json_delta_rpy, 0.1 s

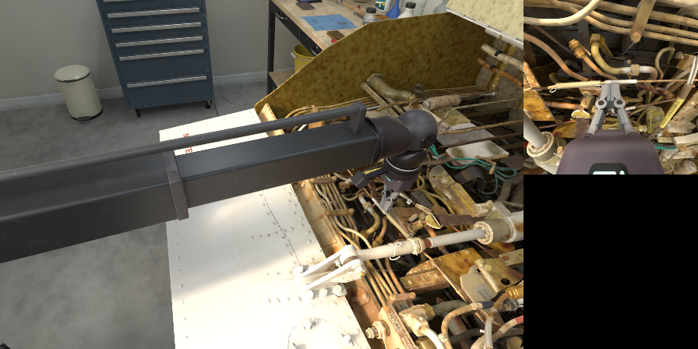R 743 822 970, -1 1 -100, -79 61 1, 0. Camera 755 248 1502, -37 65 -66, 87 50 1

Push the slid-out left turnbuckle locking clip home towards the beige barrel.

{"arm": {"position": {"x": -4.9, "y": 4.3, "z": -0.1}}}
